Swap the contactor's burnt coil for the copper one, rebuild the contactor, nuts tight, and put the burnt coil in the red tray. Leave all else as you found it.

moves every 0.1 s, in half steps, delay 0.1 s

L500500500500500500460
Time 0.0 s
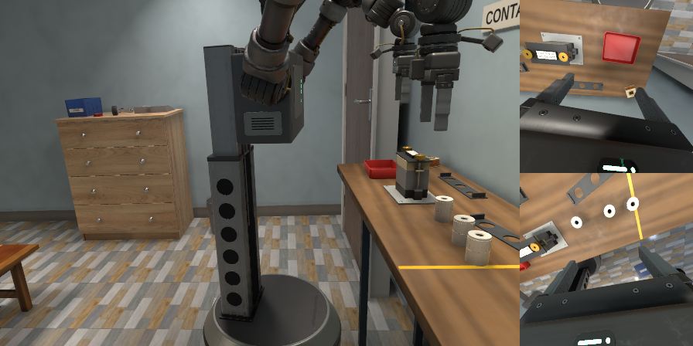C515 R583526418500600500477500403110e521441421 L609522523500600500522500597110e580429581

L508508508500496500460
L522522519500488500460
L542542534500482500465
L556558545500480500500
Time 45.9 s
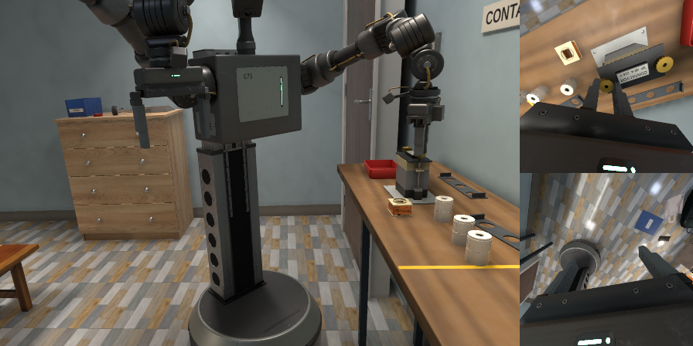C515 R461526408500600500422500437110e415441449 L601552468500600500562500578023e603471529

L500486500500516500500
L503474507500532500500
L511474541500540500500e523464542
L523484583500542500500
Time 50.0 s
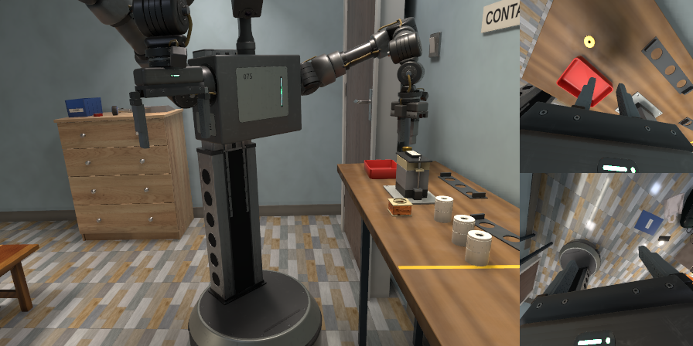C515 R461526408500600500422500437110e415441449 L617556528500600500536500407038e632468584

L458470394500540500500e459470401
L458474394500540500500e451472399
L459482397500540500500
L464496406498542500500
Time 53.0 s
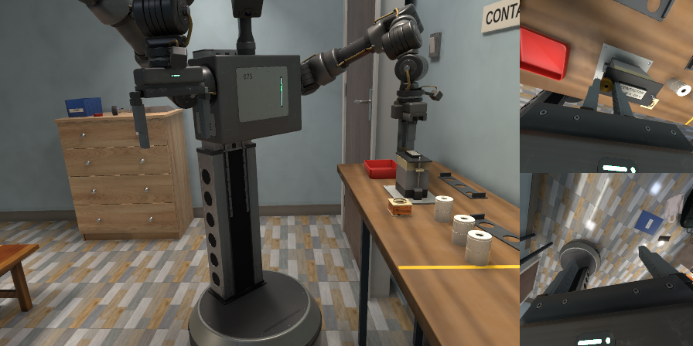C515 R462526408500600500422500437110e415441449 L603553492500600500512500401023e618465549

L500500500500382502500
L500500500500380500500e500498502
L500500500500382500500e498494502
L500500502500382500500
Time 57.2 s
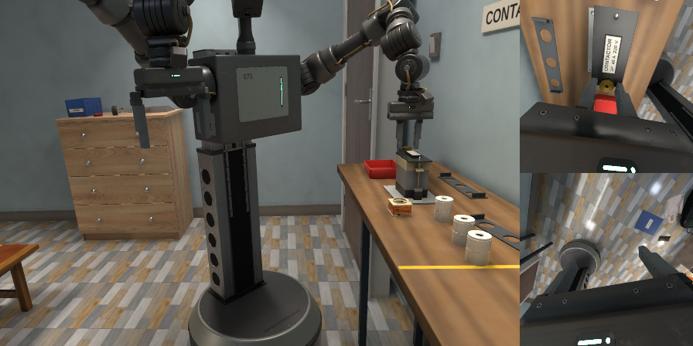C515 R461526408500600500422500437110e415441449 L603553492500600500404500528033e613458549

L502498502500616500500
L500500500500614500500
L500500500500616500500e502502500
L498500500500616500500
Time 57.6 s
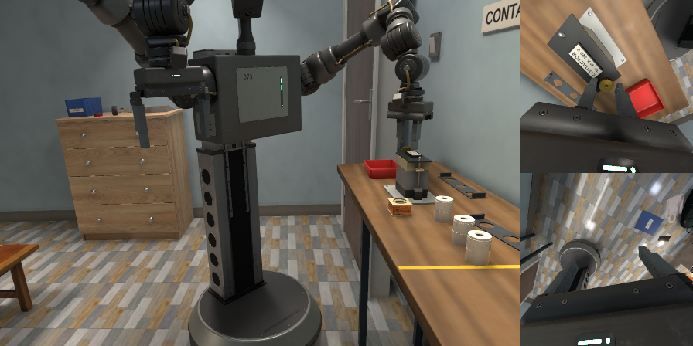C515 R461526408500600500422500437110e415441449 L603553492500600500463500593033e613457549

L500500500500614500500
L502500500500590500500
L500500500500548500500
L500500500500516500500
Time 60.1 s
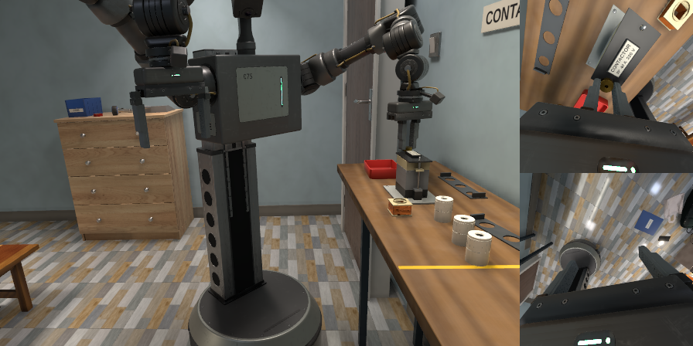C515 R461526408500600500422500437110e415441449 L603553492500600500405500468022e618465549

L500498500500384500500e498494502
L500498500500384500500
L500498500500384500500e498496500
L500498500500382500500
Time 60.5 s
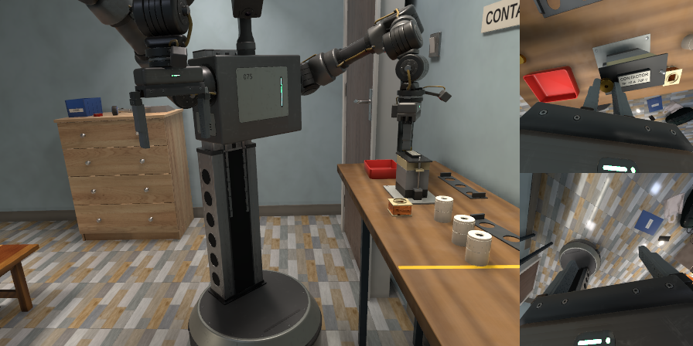C515 R461526408500600500422500437110e415441449 L603553492500600500468500405022e618465549

L500498500500384500500e498496500
L500498500500382500500e496494499
L500498500500384500500
L500498500500384500500e500502498
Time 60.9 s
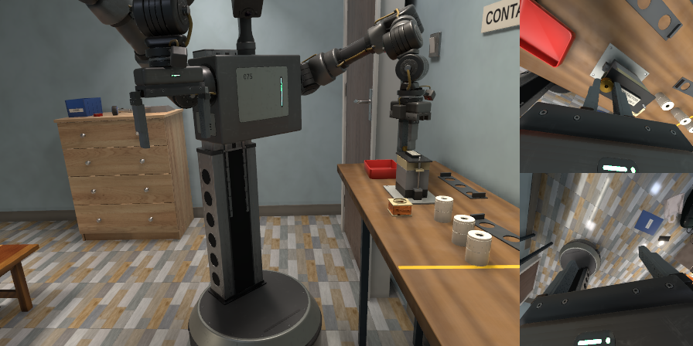C515 R461526408500600500422500437110e415441449 L603553492500600500548500412022e618465550

L500498500500382500500e498496500
L500498500500382500500
L500498500500382500500e498496500
L500498500500384500500e496494499
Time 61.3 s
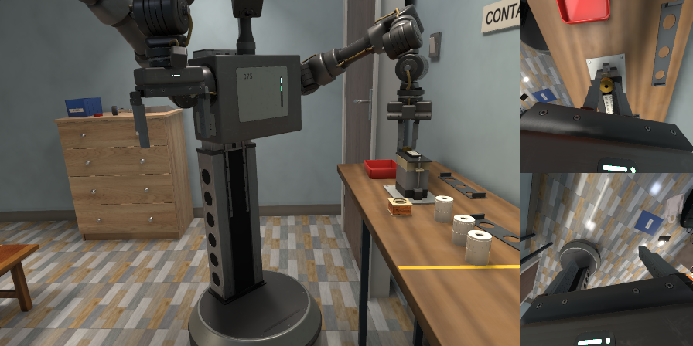C515 R461526408500600500422500437110e415441449 L603553492500600500594500466022e618466550

L500498500500384500500
L500498500500384500500
L500500500500408500500e506510501
L500500500500452500500
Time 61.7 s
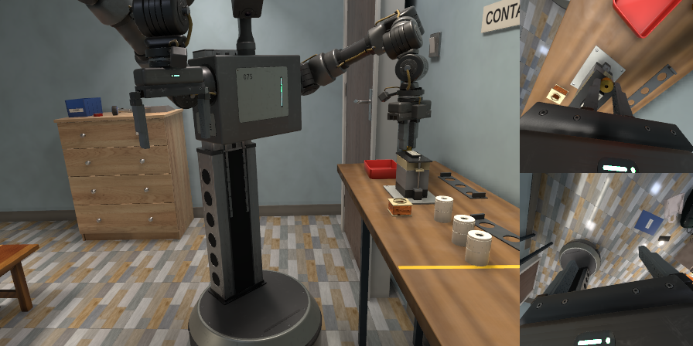C515 R462526408500600500422500437110e415441449 L603553492500600500585500553022e619467549

hold
hold
hold
L500500500500500500510
hold
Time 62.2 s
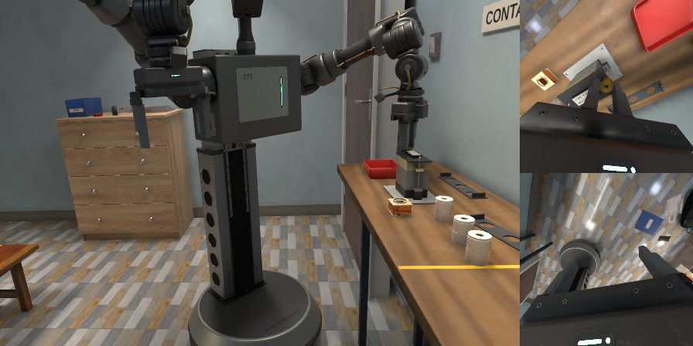C515 R461526408500600500422500437110e415441449 L603553492500600500578500563022e619467549

hold
hold
L500500502500524500500
L500500502500568500500
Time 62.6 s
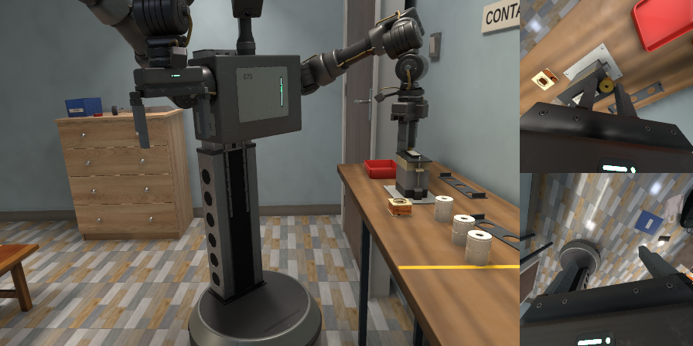C515 R461526408500600500422500437110e415441449 L603553492500600500579500562032e619467549

L500498502500602500500
L500498500500614500500e490480500
L500500500500616500500
L500500500500616500500
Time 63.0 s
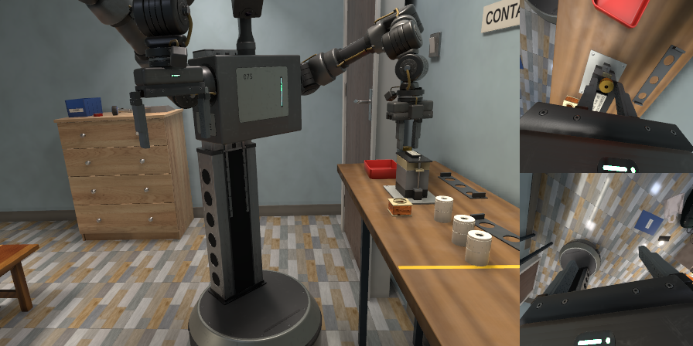C515 R461526408500600500422500437110e415441449 L603553492500600500600500497032e618465550

L500500500500616500500e486478497
L500498500500616500500
L500498500500618500500
L500500500500616500500
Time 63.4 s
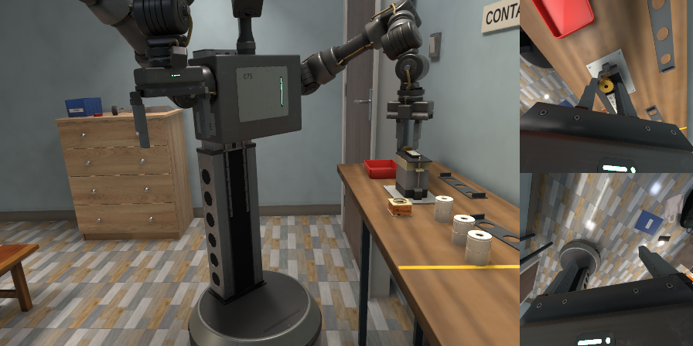C515 R461526408500600500422500437110e415441449 L603553492500600500559500419032e615460549

L500500500500616500500
L500500502500616500500e494494499
L500500500500618500500
L500500500500618500500e500498500
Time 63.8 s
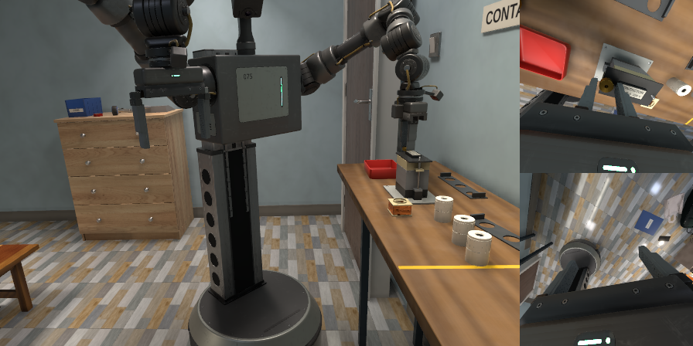C515 R461526408500600500422500437110e415441449 L603553492500600500491500400032e614458549

L500498500498616500500
L500500500498616500500e502500502
L502500500500616500500e502504500
L500500500500616500500
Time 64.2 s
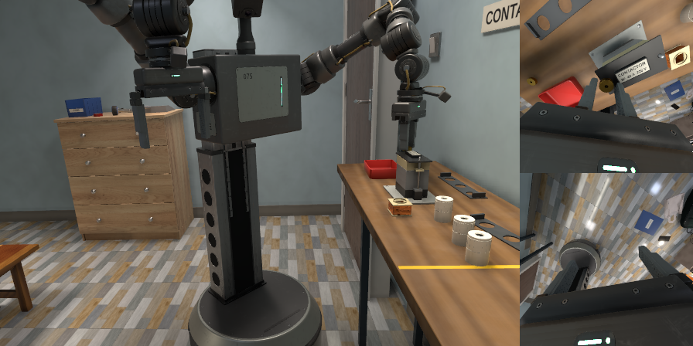C515 R461526408500600500422500437110e415441449 L603553492500600500421500439032e613457549

L500500500500616500500e502502500
L500500502500616500500
L500500500500616500500e500500500
L500498500500618500500e500500500
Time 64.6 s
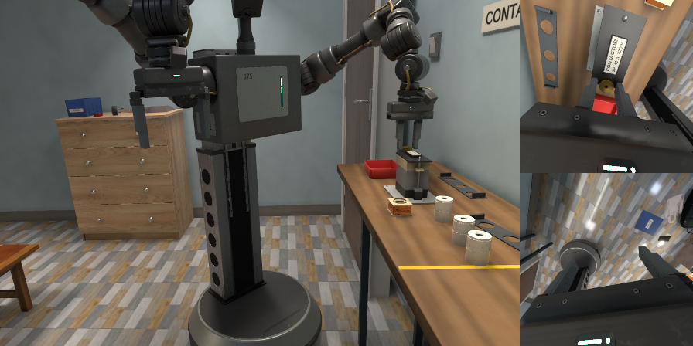C515 R461526408500600500422500437110e415441449 L603553492500600500403500526032e613458549

L500500500500616500500
L500500500500618500500e502502502
L500500500500616500500
L500500500500616500500e504504501
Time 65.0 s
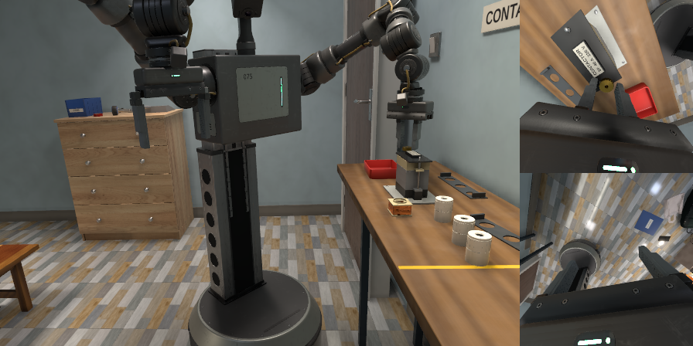C515 R461526408500600500422500437110e415441449 L603553492500600500444500583032e613458549

L500498502500616500500
L500500502500616500500
L500500500500592500500
L500500500500548500500
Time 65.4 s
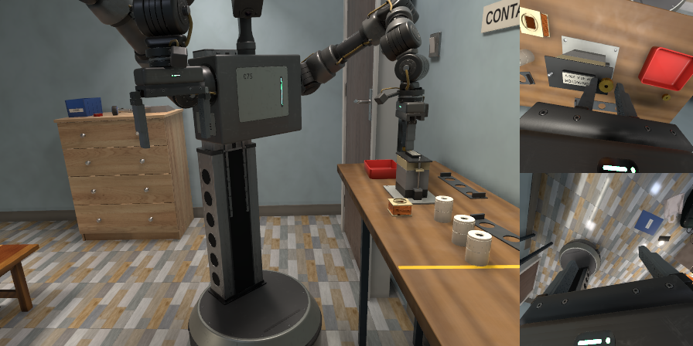C515 R462526408500600500422500437110e415441449 L603553492500600500521500598032e613457549

hold
L500500500500502500500
L500500500500500500468
hold
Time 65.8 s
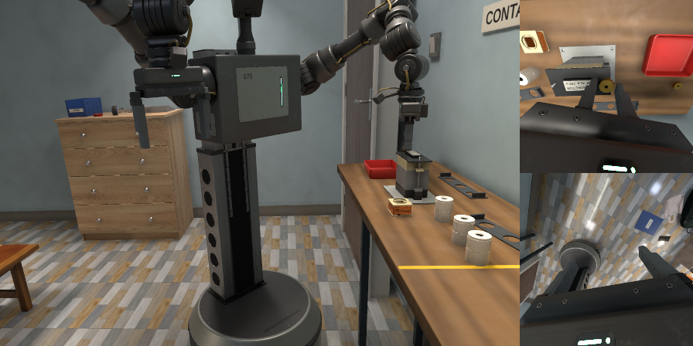C515 R462526408500600500422500437110e415441449 L603553492500600500534500594030e612456549

hold
hold
L500500500500476500500
L500500500500432500500
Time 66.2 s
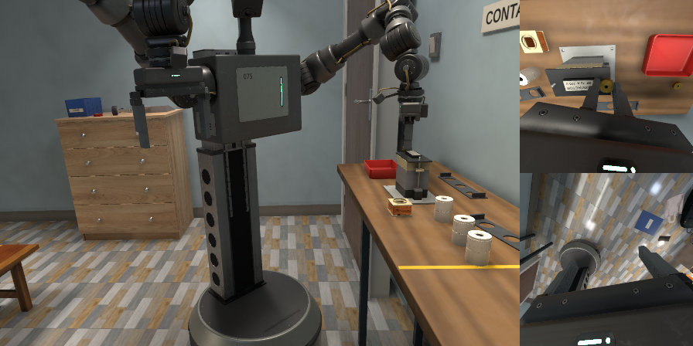C515 R461526408500600500422500437110e415441449 L603553492500600500532500595023e612456549

L500500500500398500500
L500500500500386500500
L500500500500384500500
L500500500500382500500
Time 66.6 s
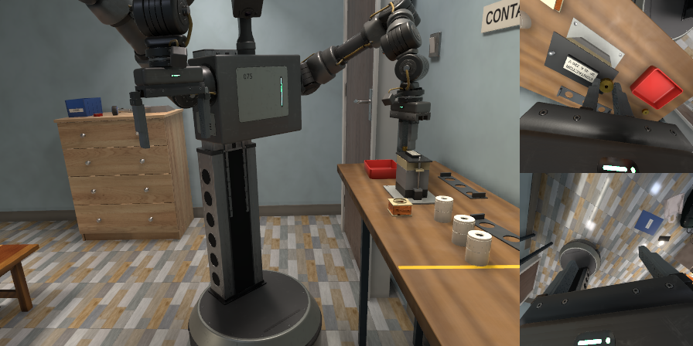C515 R461526408500600500422500437110e415441449 L603553492500600500464500593023e614459549

L500500500500384500500
L500500500500384500500
L500500500500384500500
L500500500498382500500e507512504
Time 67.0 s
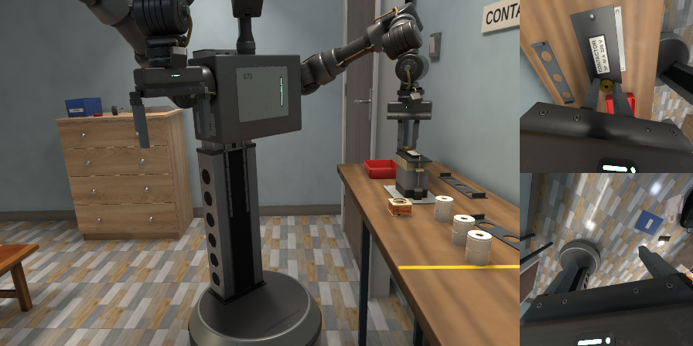C515 R461526408500600500422500437110e415441449 L603553492500600500404500528023e618465549

L500500500498382500500e499496504
L500500500500382500500
L500500500500384500500e502504498
L500500500500384500500e498496500
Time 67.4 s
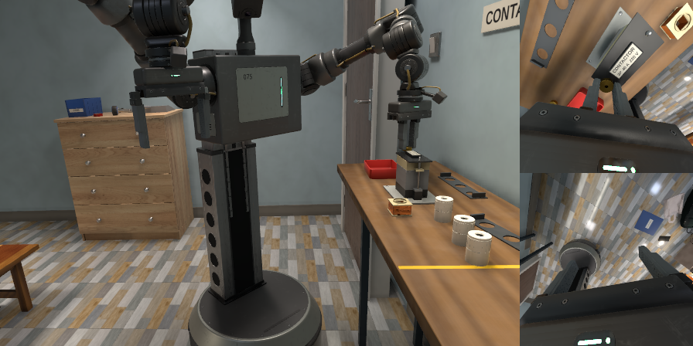C515 R461526408500600500422500437110e415441449 L603553492500600500409500458023e618465549

L500500500500384500500
L500500500500382500500e500500500
L500500500500384500500e498494500
L500500500500384500500
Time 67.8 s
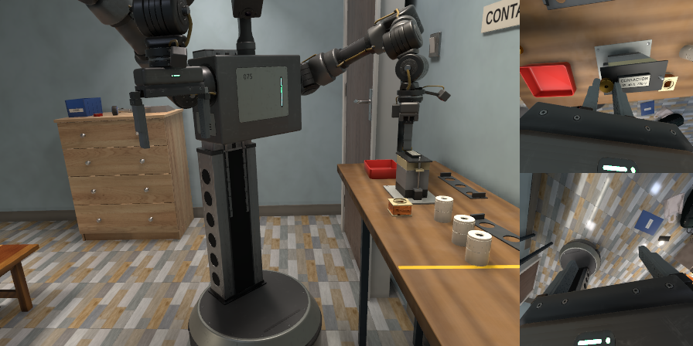C515 R461526408500600500422500437110e415441449 L603553492500600500479500402023e618465549

L500500500500384500500e498498500
L500500500500382500500e498496502
L500500500500382500500
L500500500500384500500e500498500
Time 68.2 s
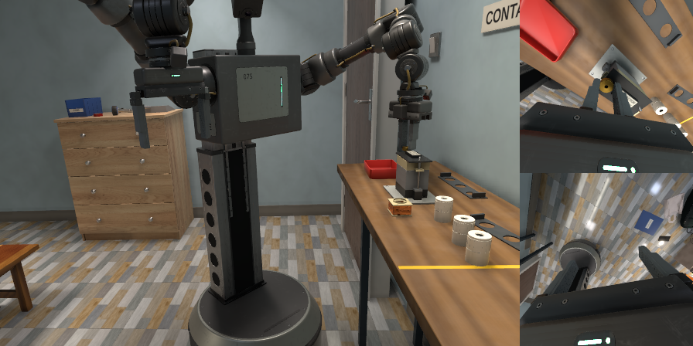C515 R461526408500600500422500437110e415441449 L603553492500600500549500413023e618465549

L500500500500384500500
L500500500500384500500e502504500
L500500500500384500500e499496504
L500500500500384500500
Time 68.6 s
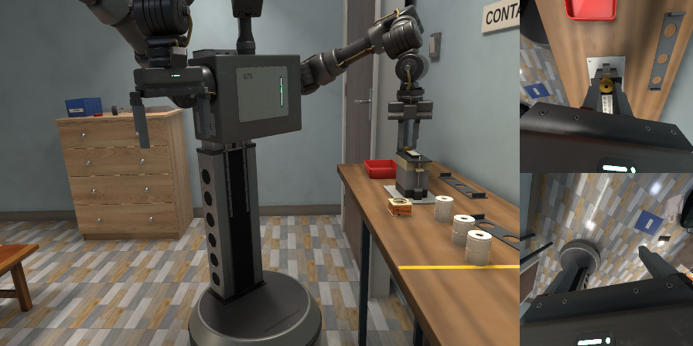C515 R461526408500600500422500437110e415441449 L603553492500600500599500485023e618465549

L500500500500382500500e506508501
L500500500500382500500
L500500500500408500500e502502502
L500500500500452500500
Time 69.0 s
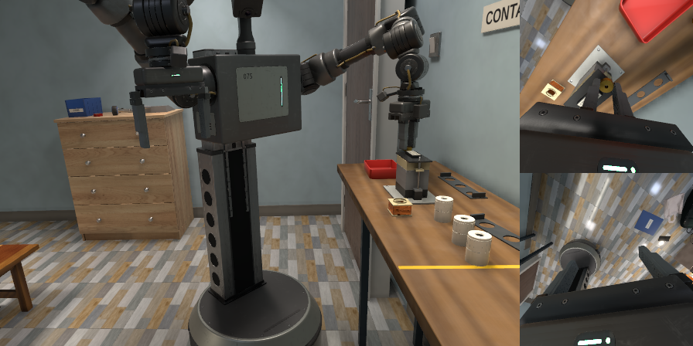C515 R461526408500600500422500437110e415441449 L603553492500600500585500553023e619467549

hold
hold
hold
L500500500500500500510
L500500500500500500509
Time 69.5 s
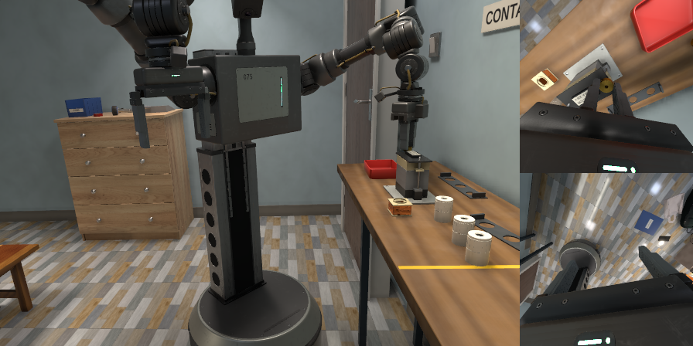C515 R461526408500600500422500437110e415441449 L603553492500600500577500563023e618466549

hold
hold
hold
hold
L500500500500524500500
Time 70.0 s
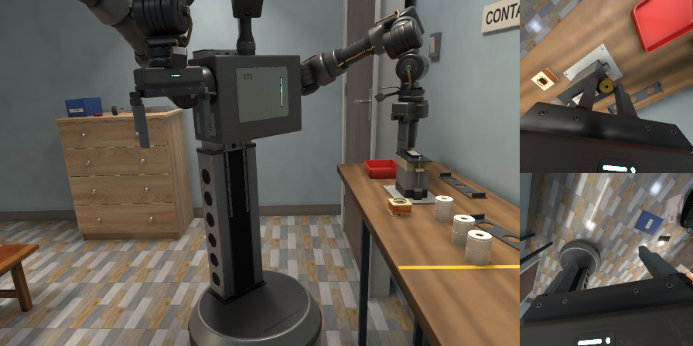C515 R461526408500600500422500437110e415441449 L603553492500600500577500563032e618466549

L500500500500568500500
L500498500500602500500e492482500
L500498502500614500500
L500498502498616500500e489478502
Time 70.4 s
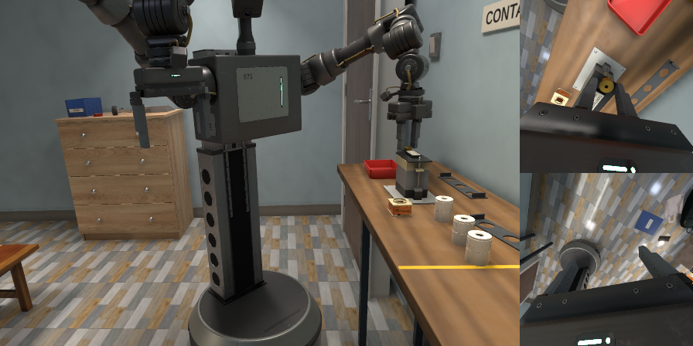C515 R462526408500600500422500437110e415441449 L603553492500600500598500518032e618465549

L500500502500616500500
L502500500500616500500
L500500500500616500500e486480497
L500500500500616500500
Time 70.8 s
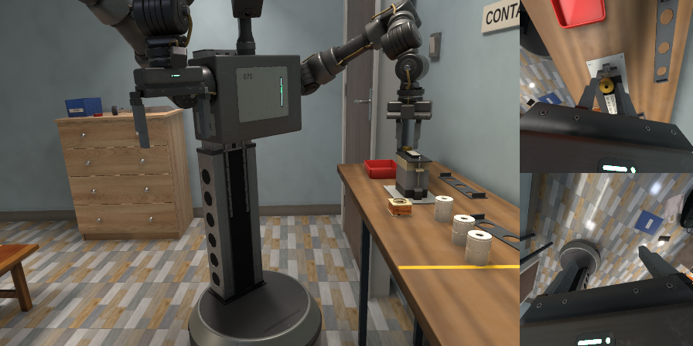C515 R461526408500600500422500437110e415441449 L603553492500600500574500433032e615460549

L500498500500618500500
L500500500500616500500e498496500
L500500500500618500500
L500500500500618500500e502502500
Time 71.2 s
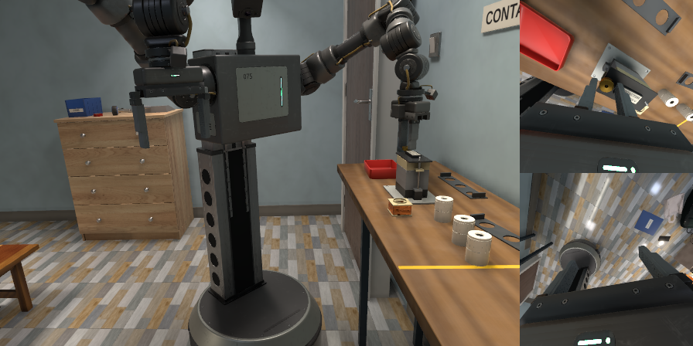C515 R461526408500600500422500437110e415441449 L603553492500600500512500401032e614458549

L500500500500616500500
L500500500500616500500e500500502
L500500500500616500500e502502502
L500500500500616500500
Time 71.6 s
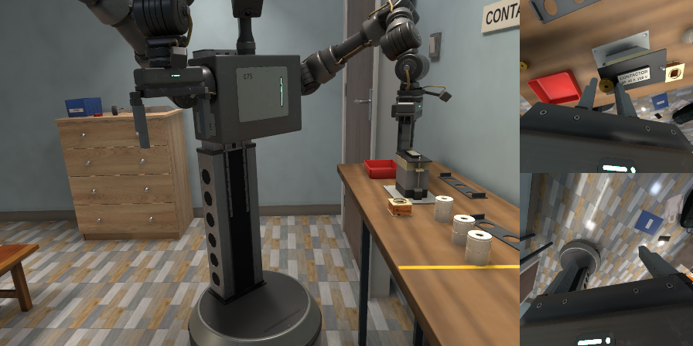C515 R461526408500600500422500437110e415441449 L603553492500600500428500431032e613458549

L502500500500616500500e503502503
L500500502500618500500
L500500500500616500500e503502503
L500498500500618500500
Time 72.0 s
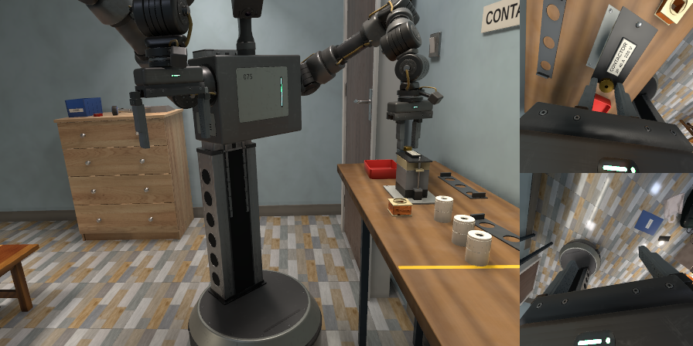C515 R461526408500600500422500437110e415441449 L603553492500600500400500495032e613458549

L500500500500618500500
L500500500500616500500e502502500
L500500500500616500500
L502500500500616502500e506506501
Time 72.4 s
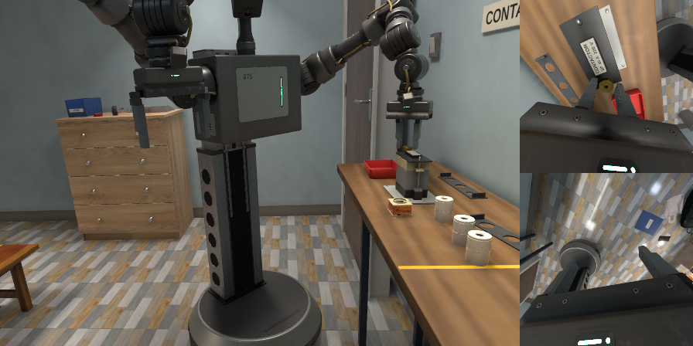C515 R461526408500600500422500437110e415441449 L603553492500600500429500570032e613457549

L500500502500616500500
L500500502500616500500
L498498500500616500500
L500498500500592500500
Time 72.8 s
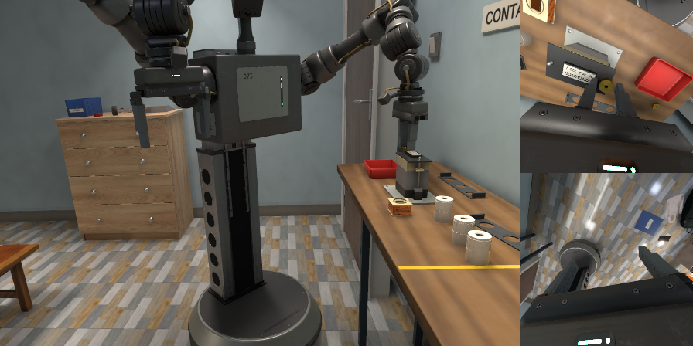C515 R462526408500600500422500437110e415441449 L603553493500600500502500600032e613456549

L500500500500548500500
hold
L500500500500502500500
L500500500500500500468
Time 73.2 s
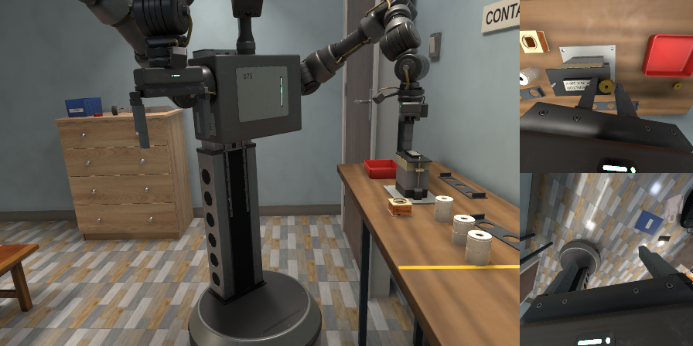C515 R461526408500600500422500437110e415441449 L603553492500600500533500594032e611455549

hold
hold
hold
hold
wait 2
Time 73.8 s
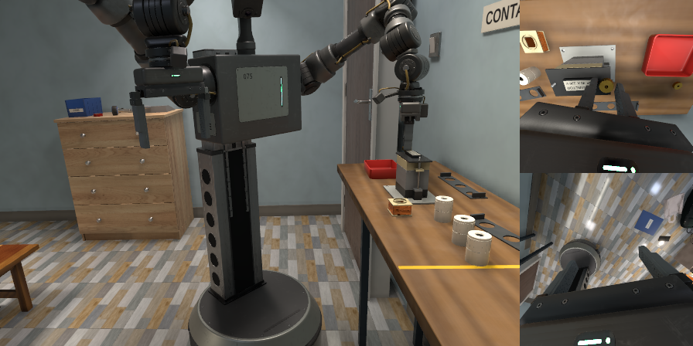C515 R461526408500600500422500437110e415441449 L603553492500600500533500594025e611455549

hold
L500500500500476500500
L500500500500432500500
L500500500500398500500
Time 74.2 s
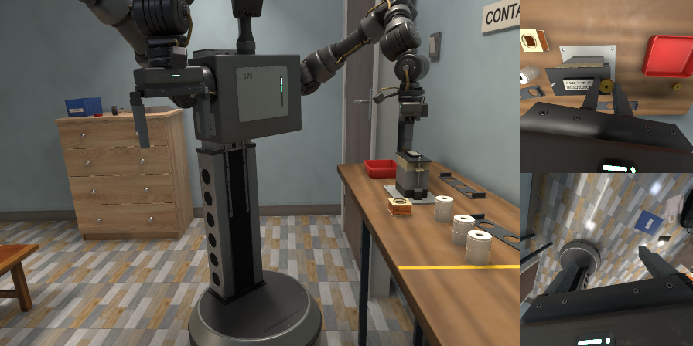C515 R461526408500600500422500437110e415441449 L603553492500600500528500596024e611455549

L500500500500386500500
L500500500500384500500
L500500500500384500500
L500500500500384500500
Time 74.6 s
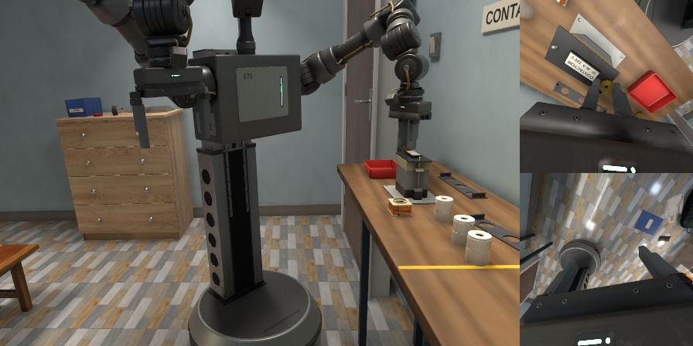C515 R461526408500600500422500437110e415441449 L603553492500600500455500589024e615459549

L500500500500382500500
L500500500500382500500
L500498500500384500500e509514504
L500500500500384500500
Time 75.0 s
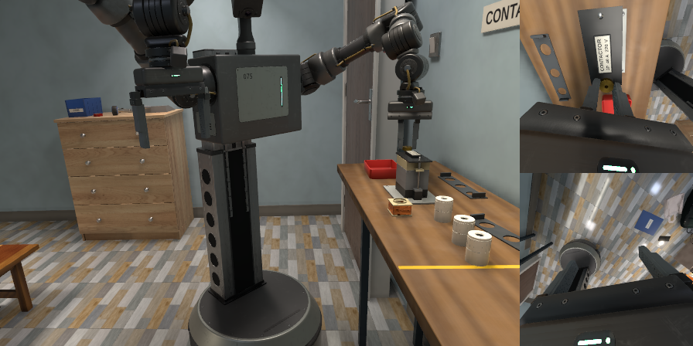C515 R461526408500600500422500437110e415441449 L603553492500600500404500527024e617464549

L500500500500382500500e502500502
L500500500500384500500
L500500500500384500500e502500502
L500500500500382500500e498494502
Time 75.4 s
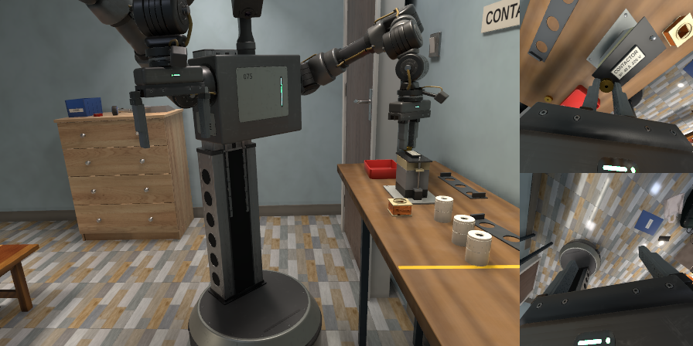C515 R461526408500600500422500437110e415441449 L603553492500600500420500440024e618465549

L500500500500382500500
L500500500500382500500e500500500
L500500500500384500500e498494502
L500500500500384500500
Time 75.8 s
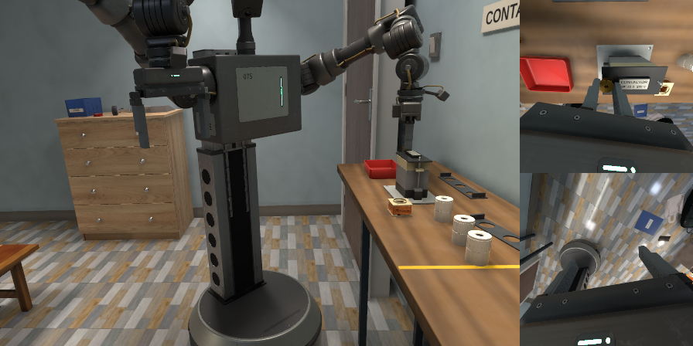C515 R461526408500600500422500437110e415441449 L603553492500600500479500402024e618465549

L500500500500384500500e500500500
L500500500500384500500e498496500
L500500500500382500500
L500500500500382500500e500500500
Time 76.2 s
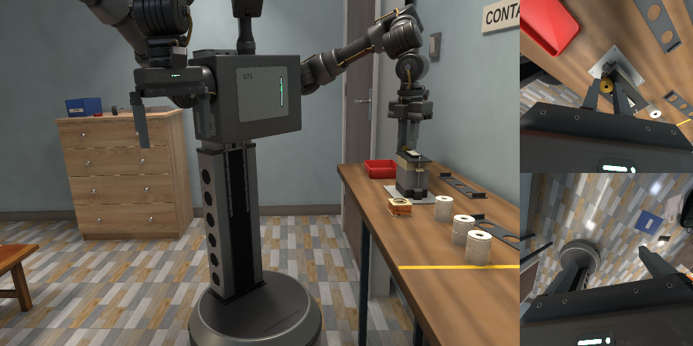C515 R461526408500600500422500437110e415441449 L603553492500600500556500417024e618465549

L500500500500382500500
L500500500500382500500e500502500
L500500500500384500500e496494499
L500500500500384500500
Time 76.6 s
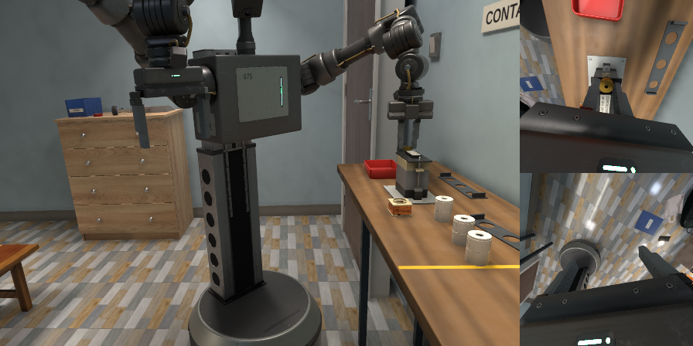C515 R461526408500600500422500437110e415441449 L603553492500600500600500496024e618465549

L500500500500382500500e504506501
L500500500500408500500
L500500500500452500500
hold
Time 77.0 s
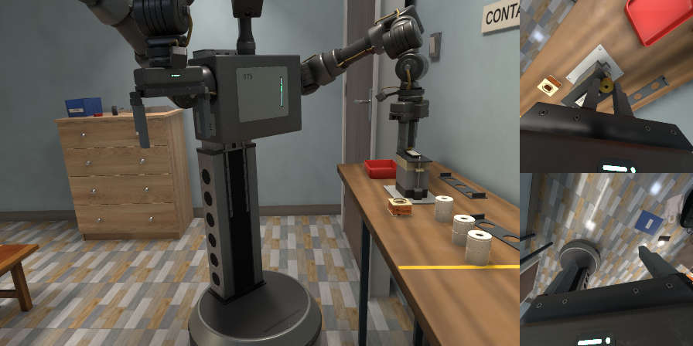C515 R461526408500600500422500437110e415441449 L603553492500600500579500561024e619466549

L500500500500498500500
hold
hold
L500500500500500500510
L500500500500500500509
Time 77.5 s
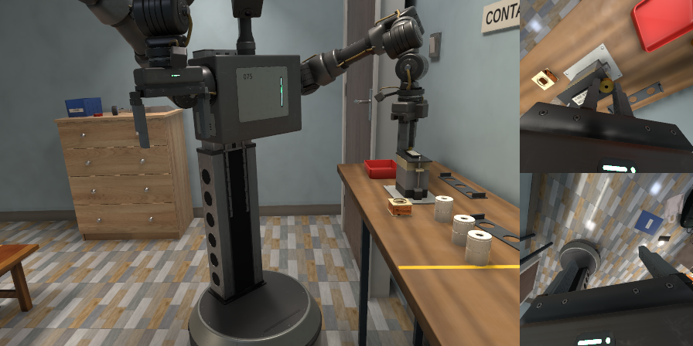C515 R461526408500600500422500437110e415441449 L603553492500600500577500563024e619466549

hold
hold
L500500502500508500500
L500498502500546500500
